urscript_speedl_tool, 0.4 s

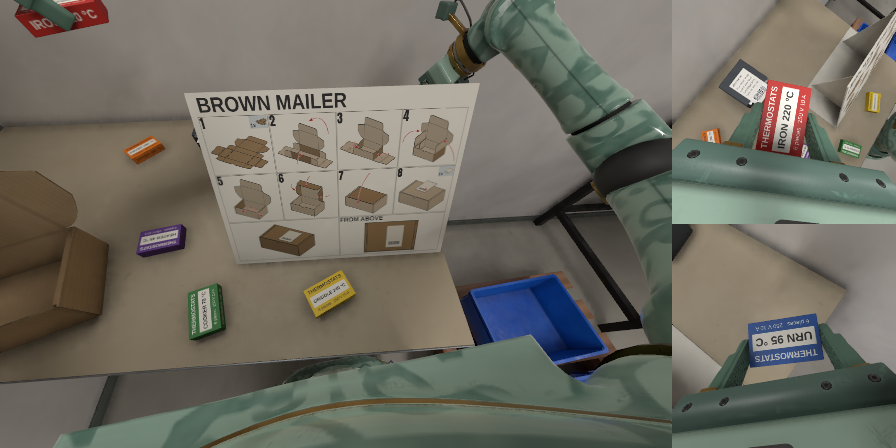R 175 296 519, -44 82 37, 64 0 77, 83. L -346 98 379, 49 83 27, 48 0 -88, 52. Base. Camera 1216, 0 85 52, 100 0 0

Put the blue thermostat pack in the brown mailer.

speedl(in_tool([0.021, -0.048, -0.065, 0.02, -0.17, -0.04]), a=5) # right
rq_move(69) # right
speedl(in_tool([0.000, 0.000, 0.000, 0.00, 0.00, 0.00]), a=5) # left
rq_move(142) # left
set_base([0.000, 0.000, 0.000])
